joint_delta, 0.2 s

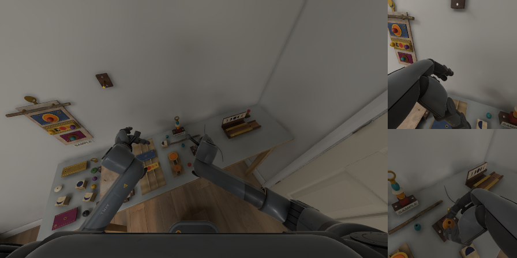R joints 15 26 -56 108 -11 -76 116, 517 -19 127, 24 44 -86, 77 -63 -10, 9, tips 16 27 124, 25 62 125, 6 44 64, -13 42 57. L joints -18 29 -20 131 -24 -65 105, 497 268 233, 59 -27 -76, -52 -84 -11, 96, tips 17 13 122, 29 -106 123, 6 -107 125, -18 -107 121. Torso joints 758. Base. Head 0 50. Camera 127 0 728, 64 0 -77, 0 -100 0

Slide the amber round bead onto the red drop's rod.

R480542539549519484490491t502511498i499490497m500500501r500500500 L500500500499500501500500t500500500m500500500r500500500 B500500500 E501499
